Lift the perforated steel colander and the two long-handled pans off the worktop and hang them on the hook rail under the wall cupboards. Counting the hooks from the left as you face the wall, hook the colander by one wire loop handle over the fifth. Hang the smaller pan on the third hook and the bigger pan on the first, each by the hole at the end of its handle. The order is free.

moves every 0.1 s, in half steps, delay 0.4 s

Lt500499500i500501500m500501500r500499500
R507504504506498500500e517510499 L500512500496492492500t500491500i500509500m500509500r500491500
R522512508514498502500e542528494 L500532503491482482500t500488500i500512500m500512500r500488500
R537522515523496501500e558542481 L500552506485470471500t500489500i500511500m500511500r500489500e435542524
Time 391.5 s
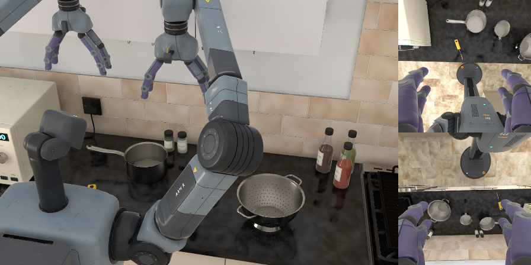C533 R486661547500600500402500521151t522413676i522587676m478587676r478413676e515643457 L408662597500600500598500479151t522588676i522412676m478412676r478588676e335647537

R549528523530494502500 L505566507479460463500t500492500i500511500m500511500r500489500e414562530
R553530524533492502500 L505574507474456460500t500495500i500511500m500511500r500489500e405568519
R554532522534492500500 L503574505474454457500t500495500i500511500m500511500r500489500e402580514
R554530522534490500500 L503572503474454457500t500494500i500511500m500511500r500489500e400592510
R554530522533490502500 L504572501471454457500t500493500i500511500m500511500r500489500e406592496
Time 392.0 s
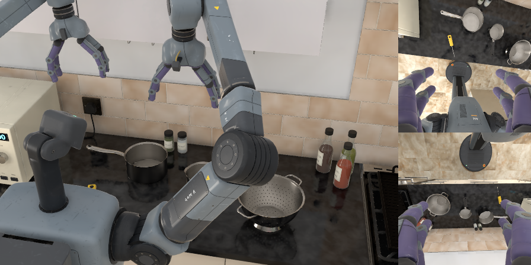C533 R492664550500599513402497518151t522413676i522587676m478587676r478413676e523649455 L409671597516598493599483497130t522575676i522425676m478425676r478575676e327651540

R554530522533490502500 L510572519472454458500t500492500i500511500m500511500r500489500e421584488
R555530525534488500500 L519572545474454460500t500492500i500511500m500511500r500488500e438576490
R554528530533488499500 L523572566475452458500t500491500i500512500m500512500r500488500e451570493
R552530534531486500500 L522574579477450459500t500491500i500512500m500512500r500488500
R547524534530486502500 L520574582477450462500t500491500i500512500m500512500r500488500e466574500
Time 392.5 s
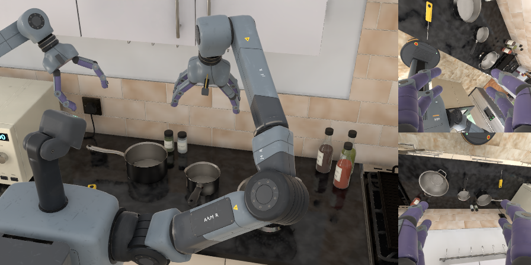C533 R508673559494589546401491506151t522413676i522587676m478587676r478413676e544673446 L413692599561579488573452549101t522564676i522444676m478444676r478556676e298677542

R541516532527486502500 L519572576477448462500t500491500i500512500m500512500r500488500e470574498
R536516541523484501500 L520570572477446462500t500489500i500505500m500505500r500495500e472564492
R531524553521484500500 L518570568479446463500t500488500i500505500m500505500r500495500e481546492
R531532563520486501500 L515568565479444466500t500488500i500503500m500503500
R530536570516486503500 L517566564477442468500t500498499i500507499m500507499r500493499
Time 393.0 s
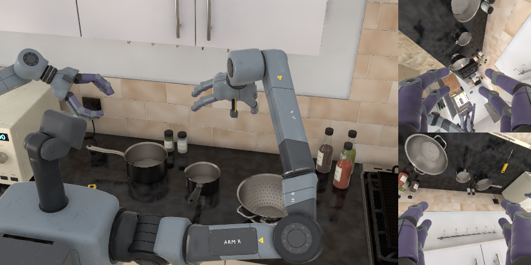C533 R520679568486573567401490491151t522413676i522587676m478587676r478413676e555699449 L419709618584554504528449581072t522551676i522460676m478460676r478540676e289692541

R530532573514486502500 L516564561476442472500t500492498i500516496m500516496r500484496
R529522574517486501500 L514562554475442477500t500497499i500504499m500504499r500496499
R526512572517488501500 L511554546477442481500t500490499i500507498m500507498r500493498
R524504568516490500500 L507546538479446485500t500500501i500491502m500491502r500509502e546424526
R521502565514492499500e482404490 L503540537479448488500e552436531
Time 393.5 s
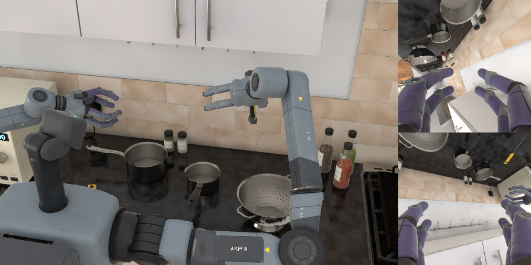C533 R529687587473559576404492472151t522413676i522587676m478587676r478413676e559718457 L425728639585530544464472589047t522537675i522471675m478471675r478529675e286704542

R517514572511492499500e481410510 L500546540477444491500e560452540
R519526579508490499500e483420530 L501548543474440491500e565472550
R518542578504490498500e482434545 L499552541471438491500e569492558
R516548568503490497500e486450551 L502550535471438494500e572510561
R511546552503488497500e491474548 L501546530471438494500e573528562
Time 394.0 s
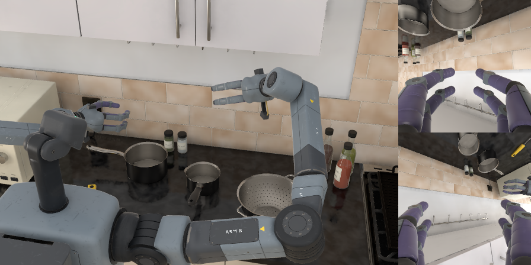C533 R535690606465550579408496461151t522413676i522587676m478587676r478413676e555695454 L426741651559532574422498563046t522533676i522468676m478468676r478532676e298690550

R507536535503488497500e498494540 L498544527472438492500e583524560
R503522518501492496500e501502524 L498544524472436492500
R500510506 L498542524474436494500
R500502500 L499540523474438494500
L498538521472438492500
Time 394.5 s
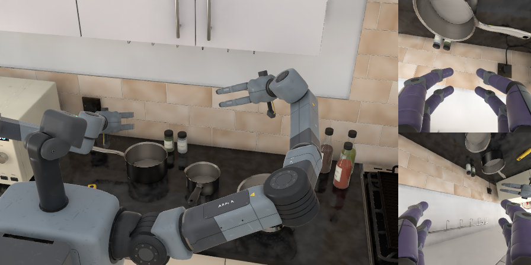C533 R539702622457550575413499450151t522413676i522587676m478587676r478413676e552683468 L424755662516552584402516508047t522533676i522467676m478467676r478533676e317693566

L496538520472438492500
L496538517472438492500e600522522
L493538515474438491500e596528516
L491536514475440492500e592534509
L490532512478446492500e585532504
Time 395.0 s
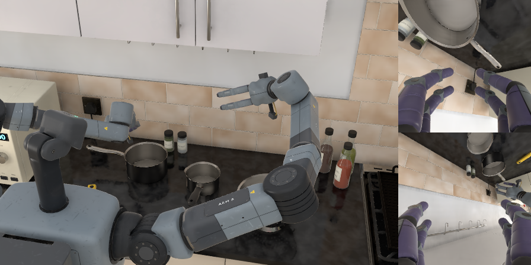C533 R539703623456550575414500449151t522413676i522587676m478587676r478413676e552683469 L421767668475572565416518448047t522533676i522467676m478467676r478533676e343696576

L491526514482452490500e577534499
L489526509482456490500e572540495
L488524505484462491500
L489518504490472494500
L493512499495484496500
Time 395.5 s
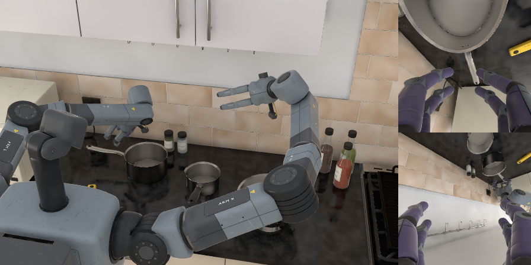C533 R539703623456550575414500449151t522413676i522587676m478587676r478413676e552683469 L418777670457586528457507410047t522533676i522467676m478467676r478533676e368705579

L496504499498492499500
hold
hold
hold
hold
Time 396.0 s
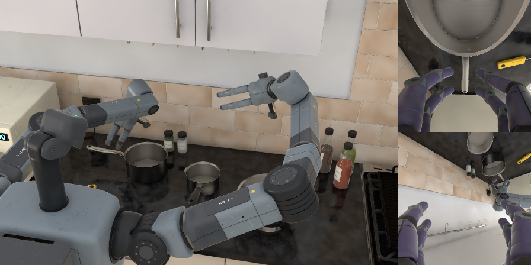C533 R539703623456550574414500449151t522413676i522587676m478587676r478413676e552683469 L416782670457590509479500402047t522533676i522467676m478467676r478533676e379713577

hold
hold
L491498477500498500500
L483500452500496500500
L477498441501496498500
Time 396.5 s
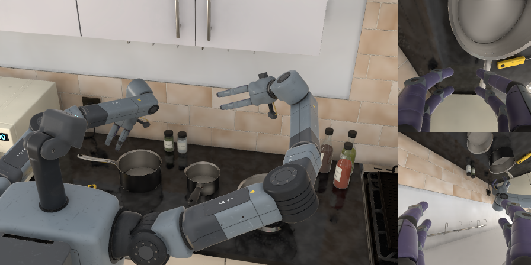C533 R539703623456550574414500449151t522413676i522587676m478587676r478413676e552683469 L416782670457590509479500402047t522533676i522467676m478467676r478533676e379713577

L476498438498496499500e426470503
L485498453498496499500
L495500475
L499500492
hold
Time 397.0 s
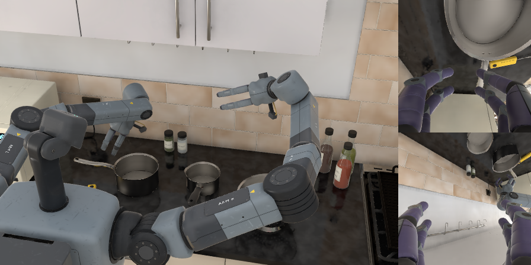C533 R538703623456550574414500449151t522413676i522587676m478587676r478413676e552683469 L411782658457590509482501402047t522533676i522467676m478467676r478533676e362706579

hold
L498500499
hold
hold
L491504479t500495500i500505500m500505500r500495500
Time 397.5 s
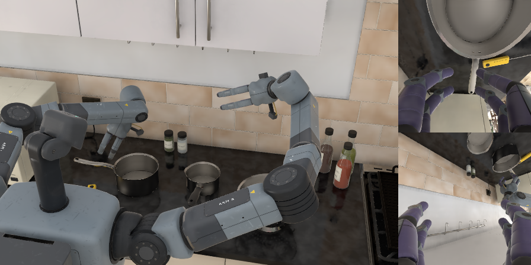C533 R539703623456550574414500449151t522413676i522587676m478587676r478413676e552683469 L411782655457590508483500401047t522533676i522467676m478467676r478533676e358705579

L481510463
L479518469i500505500m500505500r500495500
L483528483t500496499i500506499m500506499r500494499
L490538494t500499500i500501500m500501500r500499500
L494538500e503508503
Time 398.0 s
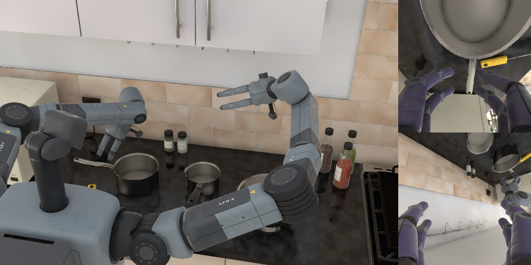C533 R539704623456550574414500449151t522413676i522587676m478587676r478413676e552683469 L409783651457590508483500402040t522529676i522470676m478470676r478530676e353704579

L496534502e502508501
L497528500e503510503
L493528499
L494522500
L497514500
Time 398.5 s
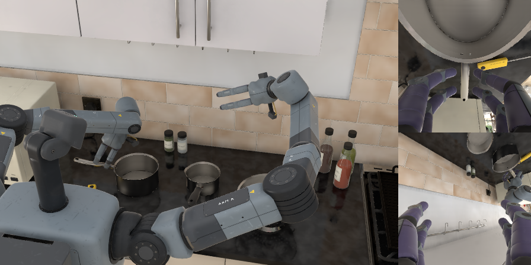C533 R539703623456550574414500449151t522413676i522587676m478587676r478413676e552683469 L406792649457590508483500402035t522527676i522473676m478473676r478527676e351707579

hold
hold
hold
hold
hold
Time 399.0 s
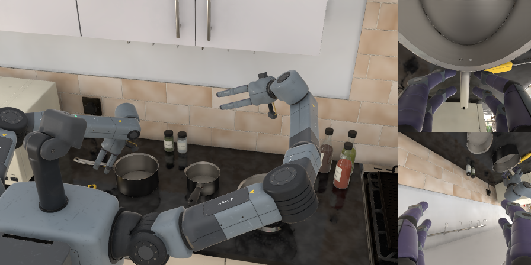C533 R539703623456550574414500449151t522413676i522587676m478587676r478413676e552683469 L405797649457590508483500401036t522527676i522473676m478473676r478527676e351709579

Lt500495500i500504500m500504500r500496500
hold
Li500505500m500505500r500495500
Lt500496500i500504500m500504500r500495500
Lt500496500i500504500m500504500r500496500
Lt500496500i500504500m500504500r500495500
Lt500496500i500504500m500504500r500495500
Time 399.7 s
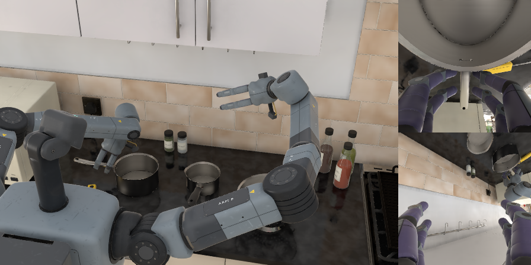C533 R539703623456550574414500449151t522413676i522587676m478587676r478413676e552683469 L405797649457590508483500401030t522524676i522475676m478475676r478525676e351709579

Lt500496500i500504500m500504500r500495500
Lt500496500i500504500m500504500r500501500
Lt500496500i500504500m500499500
Lt500496500i500505500
Lt500501500i500505500
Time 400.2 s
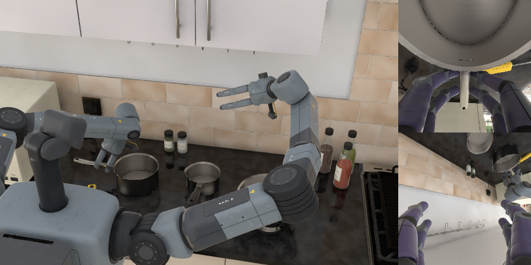C533 R539703623456550575414500449151t522413676i522587676m478587676r478413676e552683469 L405797649457590508483500401017t522517676i522481676m478481676r478519676e351709579

Li500505500
Li500505500
Li500505500
L500500500t500492497i500510495m500511496r500488496
Lt500484493i500521488m500523490r500477490
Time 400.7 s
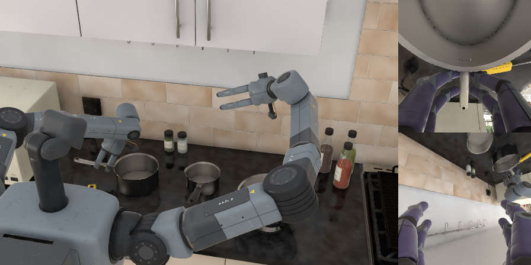C533 R539703623456550575414500449151t522413676i522587676m478587676r478413676e552683469 L405797649457590508483500402008t522514676i522487676m478481676r478520676e351709579

Lt500478489i500529482m500530485r500468484
Lt500481490i500527484m500529486r500470485
Lt500482491i500526485r500471486
Li500525486
hold
Lt500483492
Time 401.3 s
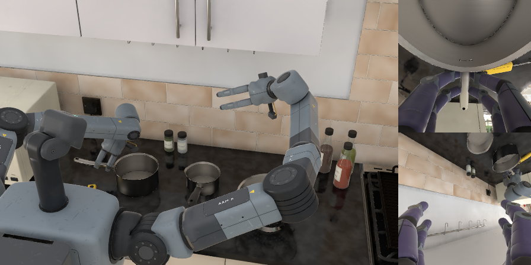C533 R539703623456550574414500449151t522413676i522587676m478587676r478413676e552683469 L405797649457590508483500401000t522511674i522494674m478484674r478517674e351709579

hold
hold
L501492498
hold
L500494500500500497500
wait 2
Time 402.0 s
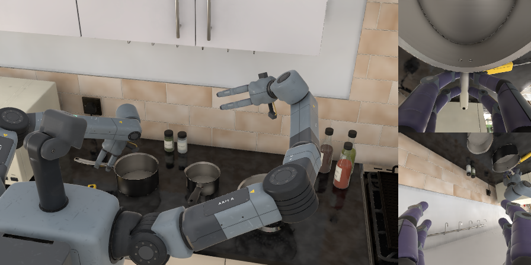C533 R539703623456550574414500449151t522413676i522587676m478587676r478413676e552683469 L405797649456589508483500402000t522511674i522494674m478484674r478517674e351709579

L500468497
L501438498500502497500
L503424500503508497500
L504426498505516497500e477458491
L508424499507528498500
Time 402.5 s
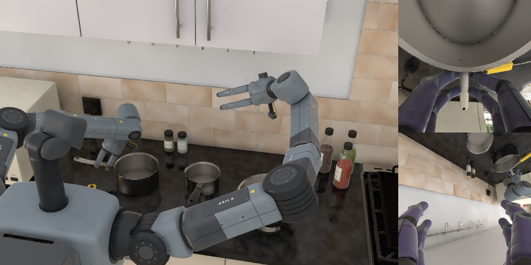C533 R539704623456551574414500449151t522413676i522587676m478587676r478413676e552683469 L405795649455589508482500402000t522511674i522493674m478484674r478517674e351708579

L510424501510536498500
L510428501511540496500
L510428501513542498500
L510428501514544499500e454464480
L510428501513544498500
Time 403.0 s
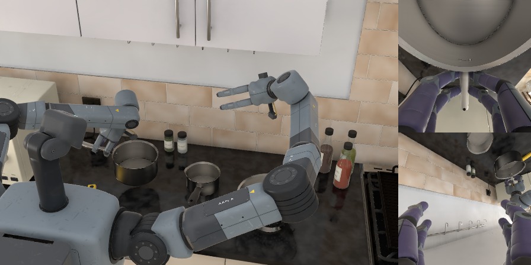C533 R539703623456550574414500449151t522413676i522587676m478587676r478413676e552683469 L407775650457588523463506407000t522511674i522493674m478484674r478517674e345698577

L510428503511544499500
L509430505513544500500
L509432505513542500500e454482477
L511432509514540502500e457482477
L511434515515540504500e463488479
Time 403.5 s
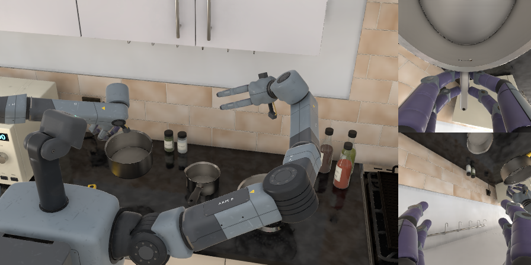C533 R539703623456550574414500449151t522413676i522587676m478587676r478413676e552683469 L410756652471582550428516432000t522511674i522493674m478484674r478517674e332690571

L513438519516540506500e467490480
L515438523518540507500
L515440529519538508500
L516444534521534510500
L516446537522532511500
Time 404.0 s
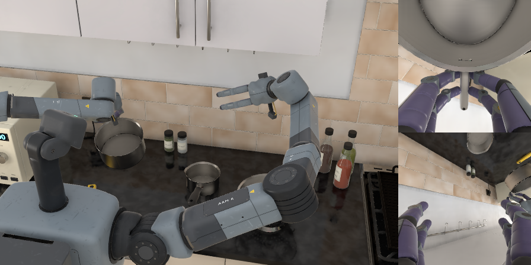C533 R539703623456550574414500449151t522413676i522587676m478587676r478413676e552683469 L414738656491571570407519469000t522511674i522494674m478484674r478517674e322686565

L516448540521532512500
L516452543519528511500e495498496
L514460546516522509500i500524487m500529486e504496501
L513468550512518508500e510500506
L511476552509512505500e518500510
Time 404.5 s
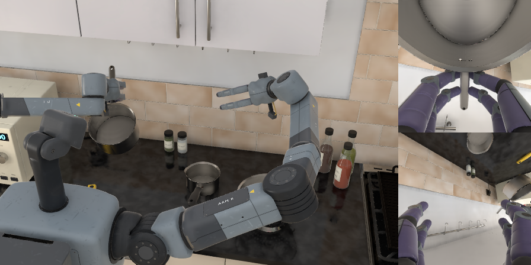C533 R539703623456551574414500449151t522413676i522587676m478587676r478413676e552683469 L420723667509554583401509504000t522511674i522494674m478484674r478517674e317686563

L511482549506508502500e522500511
L508488531
L504492511500502500500
L500494500
hold
